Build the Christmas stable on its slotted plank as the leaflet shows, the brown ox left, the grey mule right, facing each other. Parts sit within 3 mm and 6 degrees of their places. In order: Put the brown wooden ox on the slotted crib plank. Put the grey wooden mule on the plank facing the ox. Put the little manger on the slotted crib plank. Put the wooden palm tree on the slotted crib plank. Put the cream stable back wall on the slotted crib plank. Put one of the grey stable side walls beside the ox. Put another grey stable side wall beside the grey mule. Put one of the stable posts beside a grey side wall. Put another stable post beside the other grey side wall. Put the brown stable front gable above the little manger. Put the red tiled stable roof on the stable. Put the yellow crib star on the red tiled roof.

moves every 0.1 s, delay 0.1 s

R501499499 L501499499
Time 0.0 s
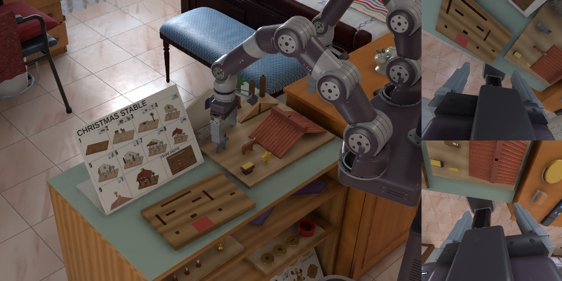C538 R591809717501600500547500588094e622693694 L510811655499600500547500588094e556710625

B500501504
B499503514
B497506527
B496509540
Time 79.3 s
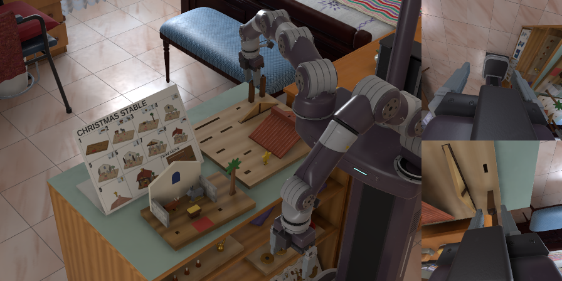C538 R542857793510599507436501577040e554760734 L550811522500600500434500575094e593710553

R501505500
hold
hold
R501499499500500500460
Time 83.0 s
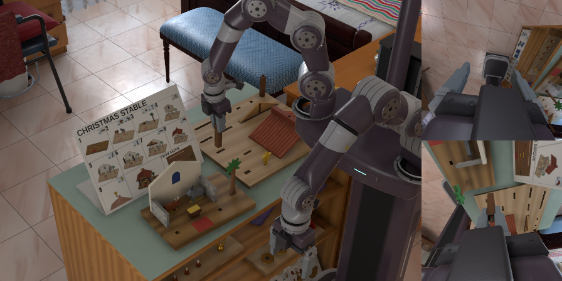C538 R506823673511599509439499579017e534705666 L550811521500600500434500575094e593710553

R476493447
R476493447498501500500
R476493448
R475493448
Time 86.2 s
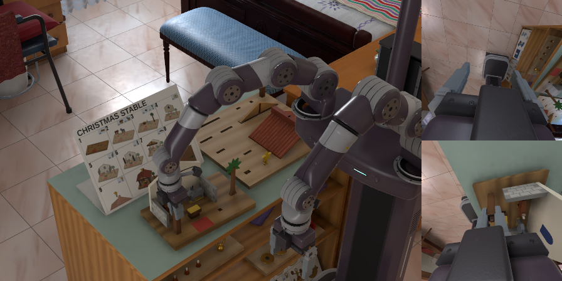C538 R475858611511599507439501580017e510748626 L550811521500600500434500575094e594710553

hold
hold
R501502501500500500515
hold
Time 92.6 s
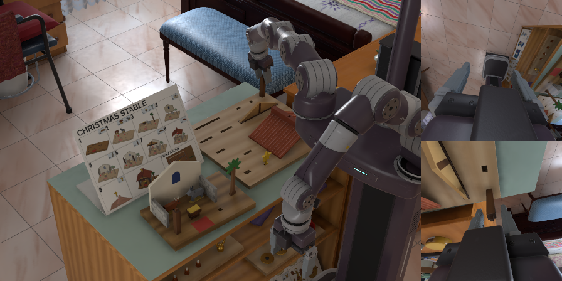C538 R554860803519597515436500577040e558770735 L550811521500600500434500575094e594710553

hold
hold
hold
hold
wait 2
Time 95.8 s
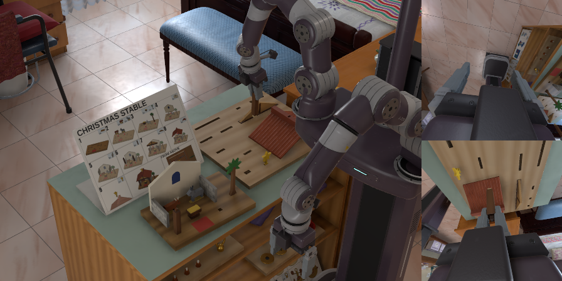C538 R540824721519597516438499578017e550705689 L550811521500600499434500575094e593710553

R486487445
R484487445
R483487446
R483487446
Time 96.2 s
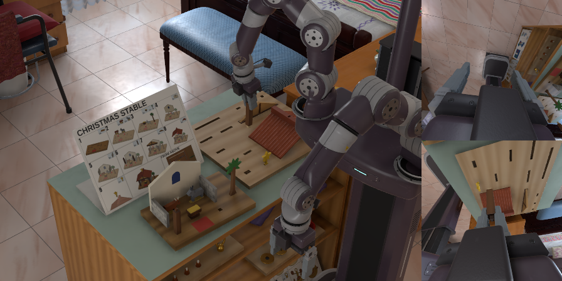C538 R534818698520597517438498579017e549700674 L550811521500600500434500575094e593710553

R482487447
R481487447497501500500
R480487447
R479487447
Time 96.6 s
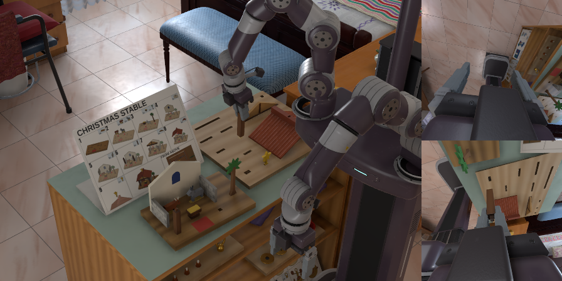C538 R526812676520597517438499579017e549697662 L550811521500600500434500575094e593710553

R479487447
R480488447
R480492447498501500500
R482505453
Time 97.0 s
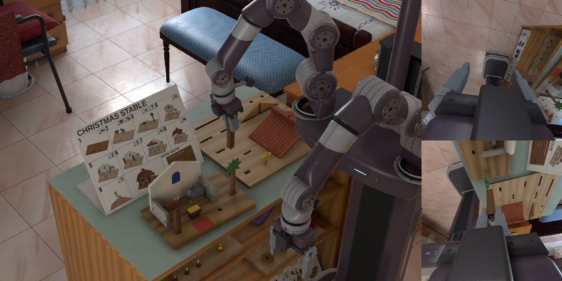C538 R517807654520597517439499579017e547697652 L550811521500600500434500575094e593710553

R485521461
R490538475
R495550487499501501500
R498555495
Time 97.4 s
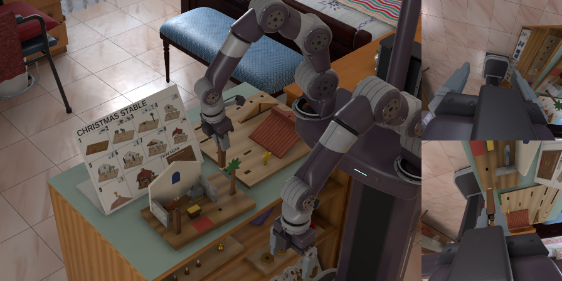C538 R510815638521597516439500580017e537704643 L550811521500600500434500575094e594710553

R500556499
R501554500
R501550500
R500538500
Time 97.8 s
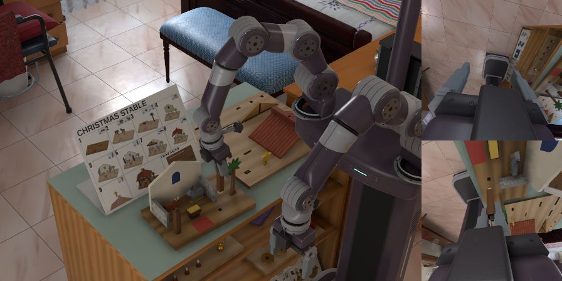C538 R510838637521597516440500580017e525719638 L550811521500600500434500575094e594710553

R501525500
R501511500
hold
hold
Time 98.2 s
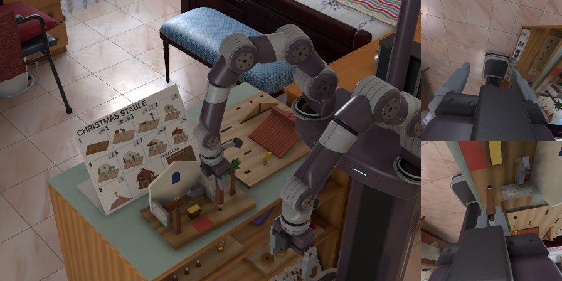C538 R509850637520597515440500580017e520729636 L550811521500600500434500575094e594710553

hold
R501500500
hold
R501500501
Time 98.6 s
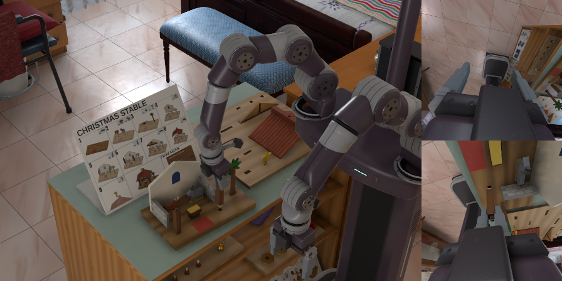C538 R510850637520597515440500580017e520729636 L550811521500600500434500575094e594710553

R501500501
hold
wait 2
R502504500
R502508500
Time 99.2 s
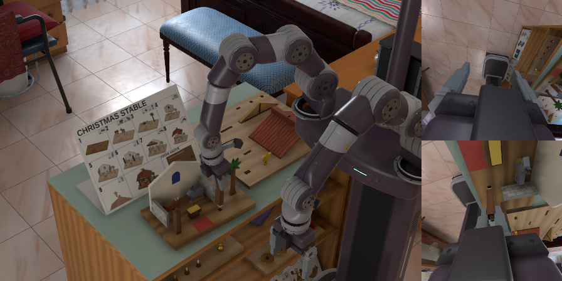C538 R509851637520597515440500580017e520729636 L550811521500600500434500575094e594710553

R502509500500499500500
R501507500
R501506500
R501507500
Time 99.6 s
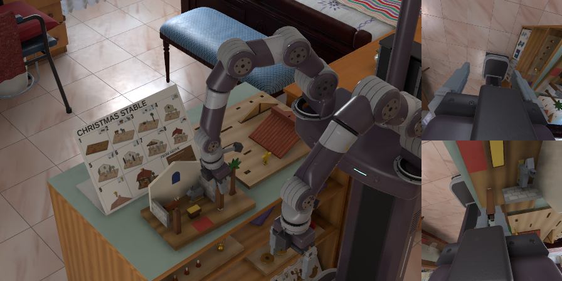C538 R510855637520597515439500580017e518732635 L550811521500600500434500575094e594710553

R501506500
R501505500
hold
R501501501
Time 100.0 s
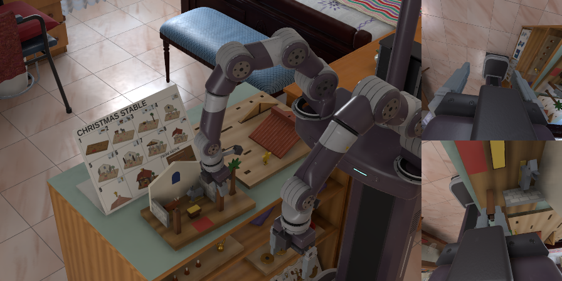C538 R510857637520597515439500579017e517735635 L550811521500600500434500575094e594710553

hold
hold
R501501501500500500515
hold
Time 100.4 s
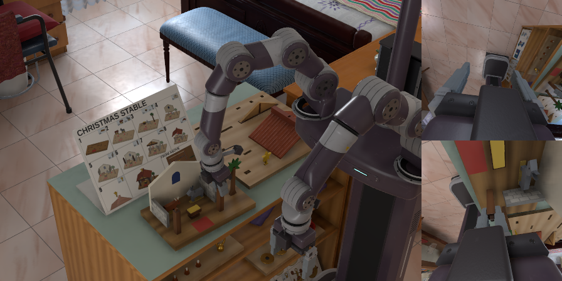C538 R510857637520597515439500579017e517735635 L550811521500600500434500575094e594710553

hold
hold
R501498500
R501492500
R501483500
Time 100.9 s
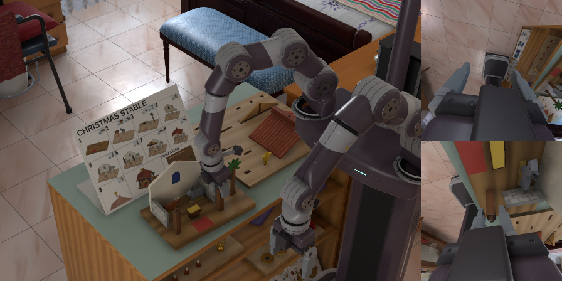C538 R510858637520597515439500579032e517735635 L550811521500600500434500575094e594710553

R501471500
R501461500
R502452502
R503448505
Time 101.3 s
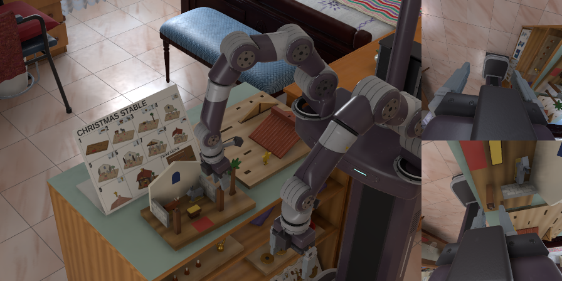C538 R509847637519597515439500579032e522725637 L550811521500600500434500575094e594710553

R503453514500500500500
R504464526499500501500
R505480540499500501500
R506495550499500501500
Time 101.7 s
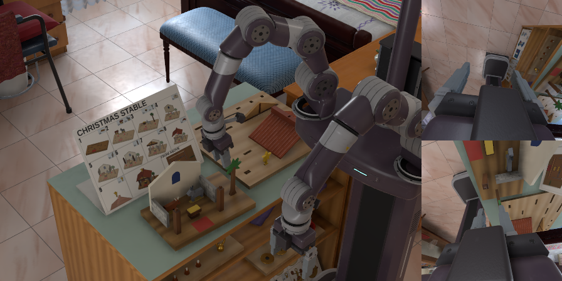C538 R510828643518597514439500579032e531710644 L550811521500600500434500575094e594710553

R507506554499500502500
R507512554500499502500
R507513554500499502500
R507513554500499502500
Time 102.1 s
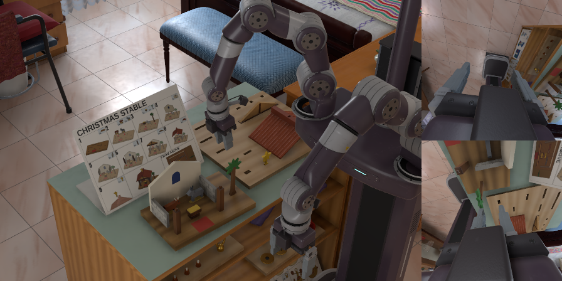C538 R513829664516598511439501579032e532709658 L550811521500600500434500575094e594710553

R509513554500500502500
R510513554500500502500
R511513554500499503500
R512513554500499503500
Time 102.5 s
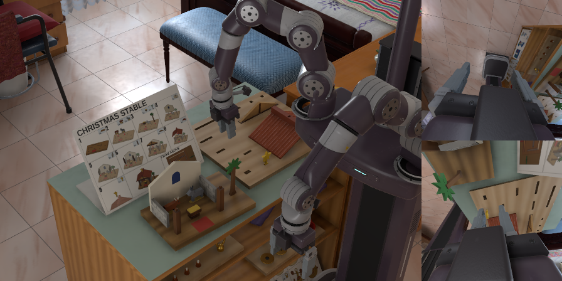C538 R516835686513599509439501579032e531712674 L550811521500600500434500575094e594710553

R513513553500499502500
R514513553500499502500
R516513552500500502500
R517512552499500502500
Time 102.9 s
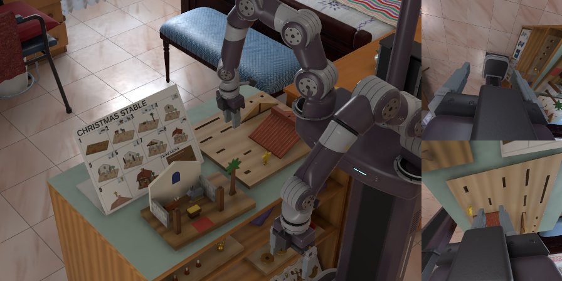C538 R520841708509599507437501578032e533718691 L550811521500600500434500575094e593710553

R519512552499499502500
R520513552500499502500
R521513551500500502500
R522512551500500502500
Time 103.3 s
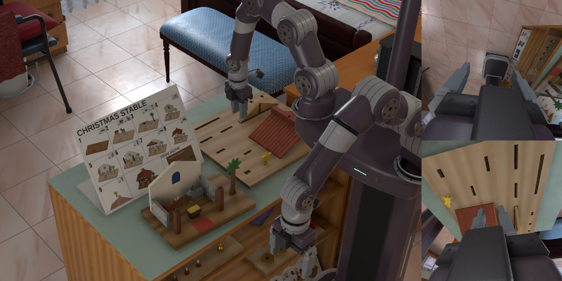C538 R528847729506600504437501577032e539724708 L550811521500600500434500575094e593710553

R524512550499499502500
R524513550499499502500
R524514549499500502500
R524514549500500502500
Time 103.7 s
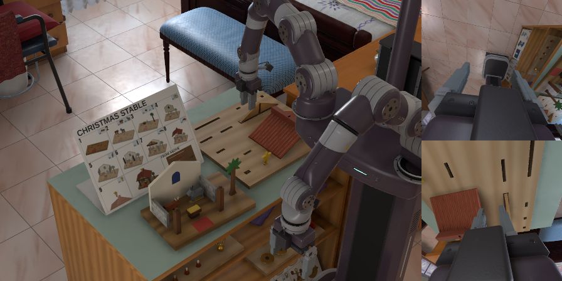C538 R536853749503600501436501577032e548732721 L550811521500600500434500575094e593710553

R522514546500500502500
R520515540
R515514529
R509512517
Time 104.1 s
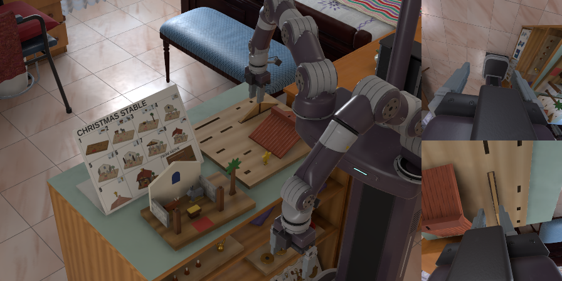C538 R545859768500600500436501577032e556744731 L550811522500600500434500575094e593710553

R504507508
hold
hold
R501499499500500501500
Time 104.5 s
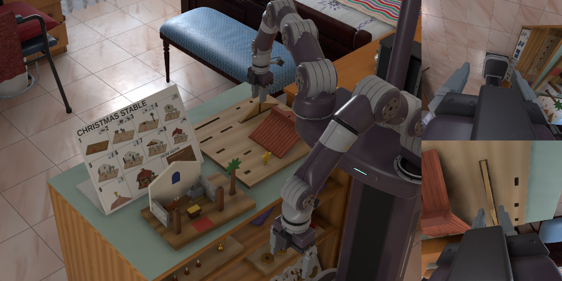C538 R547863773500600500436500577032e558749733 L550811522500600500434500575094e593710553

hold
hold
hold
hold
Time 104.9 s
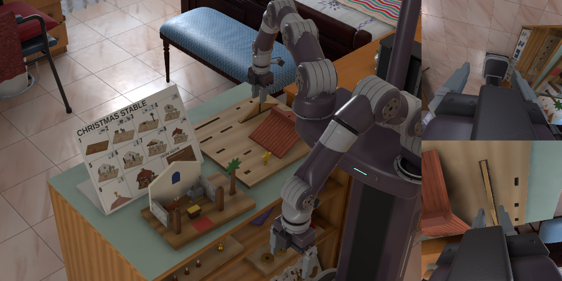C538 R547863773500600500436500577032e558749733 L550811522500600500434500575094e593710553

hold
R500498499
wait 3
R501505499
R502512499
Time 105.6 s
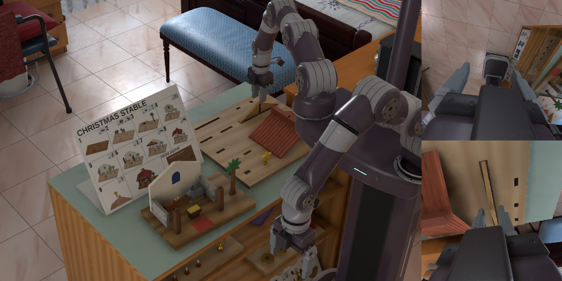C538 R547862773500600500436500577032e558749733 L550811521500600500434500575094e593710553

R502517500499500499500
R501519500
R501517500
R501511499
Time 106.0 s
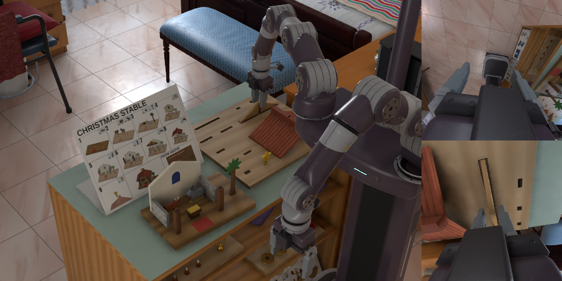C538 R548869773501600499436501577032e558755734 L550811522500600500434500575094e593710553

R501504499
hold
hold
R500499500500500500468
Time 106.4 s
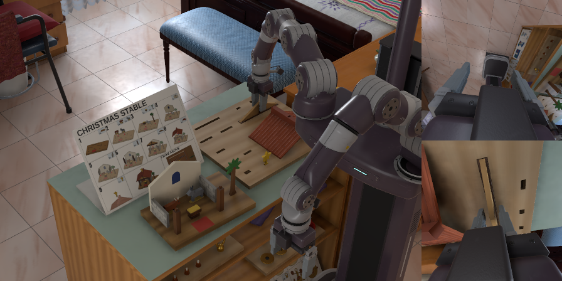C538 R548872773501600499436501577032e558758734 L550811521500600500434500575094e593710553

hold
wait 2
R501499499
hold
hold
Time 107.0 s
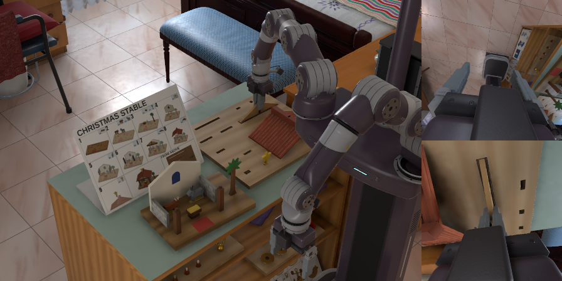C538 R547872773501600499436501577009e558758734 L550811522500600500434500575094e593710553

R501494499
R501487499
R500478498
R498471494
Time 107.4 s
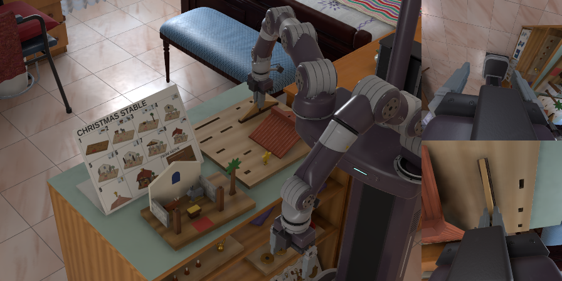C538 R548869773501600499436501577009e558756734 L550811522500600499434500575094e593710553

R492466484
R486464473
R480469462
R477477456
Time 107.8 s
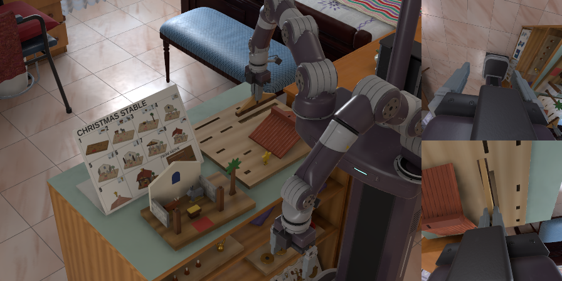C538 R543855765501600500436500577009e556742729 L550811522500600499434500575094e593710553

R475482453
R475484452499500501500
R475485451
R475485452
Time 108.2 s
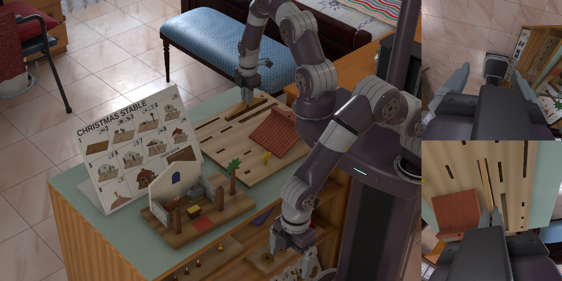C538 R533848746500600500436500577009e548729720 L550811521500600499434500575094e593710553

R475485451499501500500
R476485451
R477484451
R478484450
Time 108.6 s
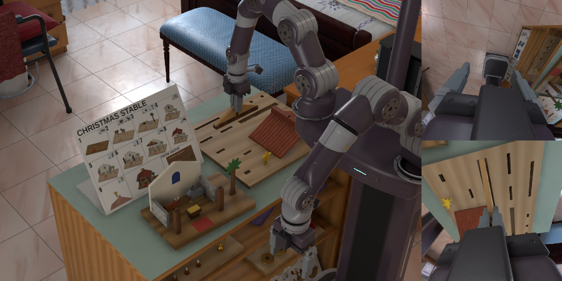C538 R522842726501600500437500578009e540720707 L550811521500600500434500575094e593710553

R479485450
R480485450
R481484449
R482484448499501501500
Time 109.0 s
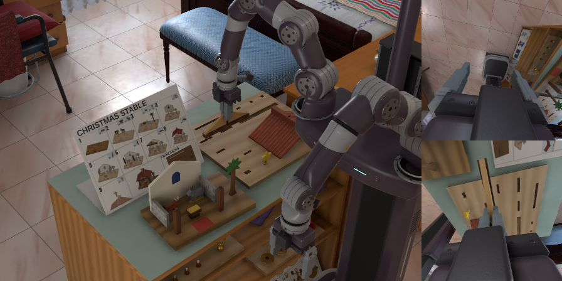C538 R513836705501600501437500578009e534713693 L550811521500600500434500575094e593710553

R483484448
R484485448
R485485448
R486484448
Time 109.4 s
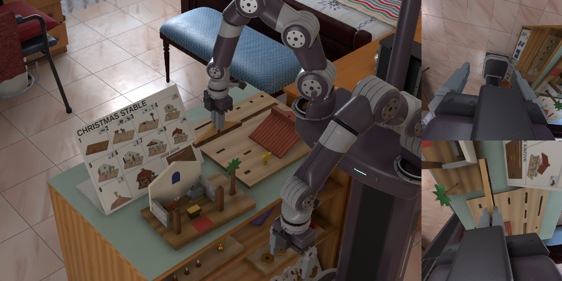C538 R506829684500600501438499578009e531708677 L550811521500600500434500575094e593710553

R487484447499500500500
R488484446499501500500
R489484446
R489484447
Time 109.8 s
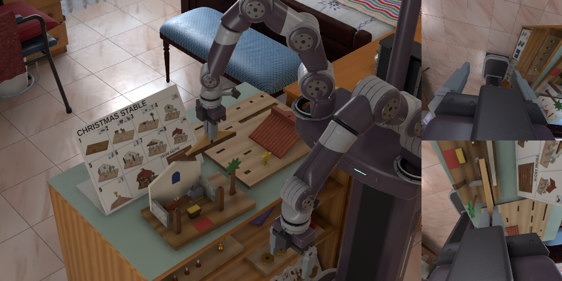C538 R500823662501600502439499579009e532704662 L550811521500600500434500575094e593710553

R490484447
R490485446
R490489446
R490496448498501500500
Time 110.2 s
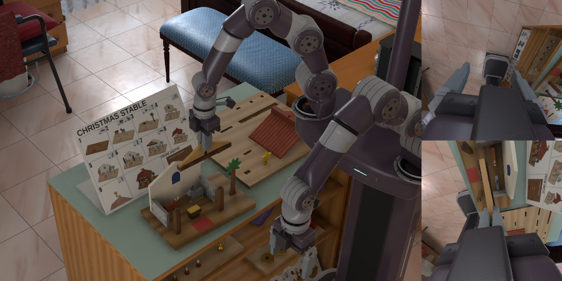C538 R495817641501600502439499579009e534702650 L550811521500600500434500575094e594710553

R491510456
R493525467
R496537480499500500500
R498542491
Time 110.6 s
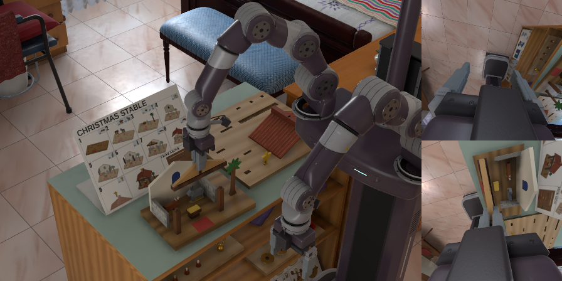C538 R492824624501600501440500580009e530707639 L550811521500600500434500575094e594710553

R500535497
R501523500
R501510500
hold
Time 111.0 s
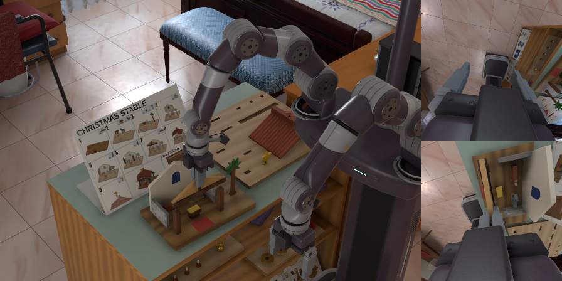C538 R491837623501600500440500580009e522717635 L550811521500600500434500575094e594710553

hold
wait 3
R502499501
hold
hold
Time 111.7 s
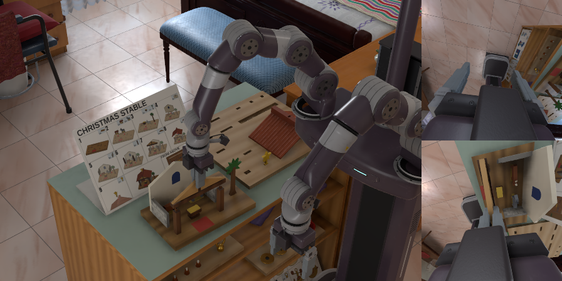C538 R491837623501600500440500580009e522718635 L550811521500600500434500575094e594710553

R501499501
hold
hold
R501502500
R501505500
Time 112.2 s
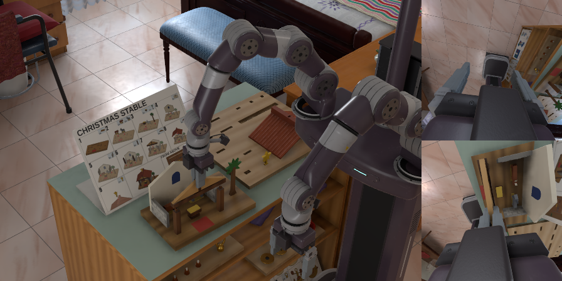C538 R491837623501600500440500580009e522718635 L550811521500600500434500575094e594710553

R501506501
R501505501
R501505501
R501505500
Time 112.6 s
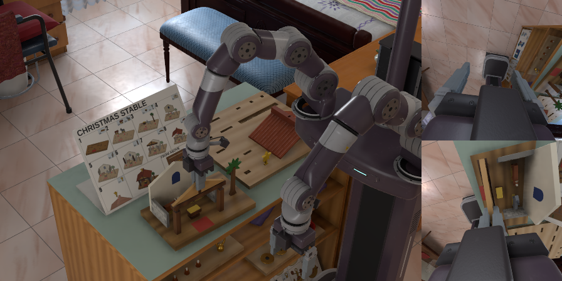C538 R491840623501600500440500580009e521720635 L550811521500600500434500575094e594710553

R500505500
R501505500
R501505500
R501504500
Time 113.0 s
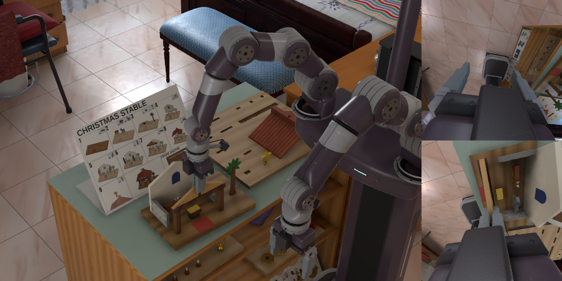C538 R491843623501600500440500580009e520722635 L550811521500600500434500575094e594710553

hold
hold
hold
R501502501500500500519
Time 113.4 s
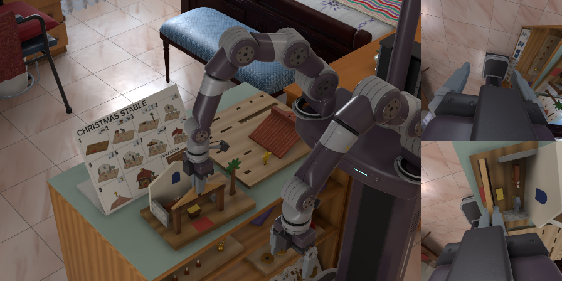C538 R491843623501600500440500580009e519723634 L550811521500600500434500575094e594710553

hold
hold
hold
R502494500
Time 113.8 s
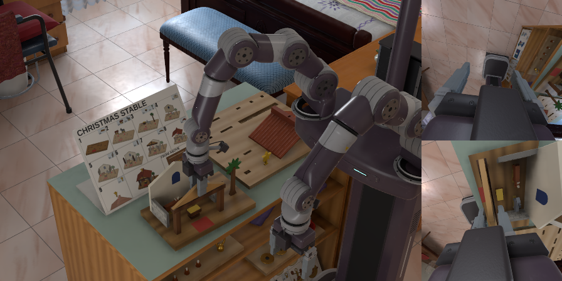C538 R491844623501600500440500580028e519723634 L550811521500600500434500575094e594710553

R502487500
R502477502
R503468505
R508466514500502500500
